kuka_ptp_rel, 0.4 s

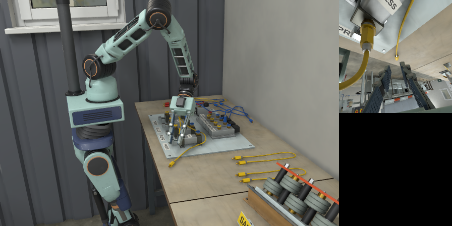R joints 50 51 41 125 -74 77 -4, 272 -251 935, -45 -55 -71, 78 -63 -1, 28. Torso joints 440. Base. Camera -121 -1340 1454, 31 89 -33, 94 -33 -3

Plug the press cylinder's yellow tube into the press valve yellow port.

PTP_REL {A1 0.64, A2 1.01, A3 -1.21, A4 -0.85, A5 -0.52, A6 -0.55, A7 0.11}
